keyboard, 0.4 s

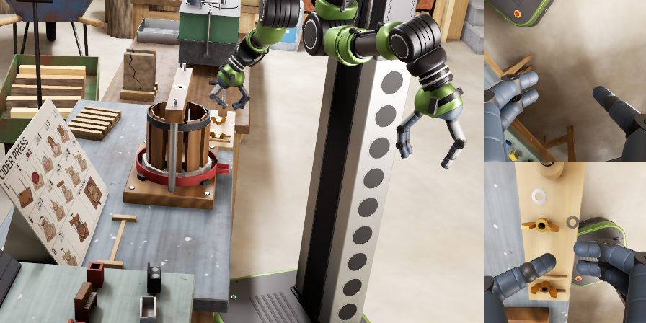R 26 828 2055, 3 100 0, 99 -3 15, 19, tips 0 -18 128, 12 17 130, -12 19 130. L 414 545 1188, 0 100 0, 84 0 -54, 63, tips 0 41 145, 12 -39 146, -12 -39 146. Base. Camera 905, 4 44 90, 100 -8 0

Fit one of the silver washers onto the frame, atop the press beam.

R> d10 f23 w13 e36 j1 thumb 0 -3 2 index 0 2 1 middle 0 -1 0
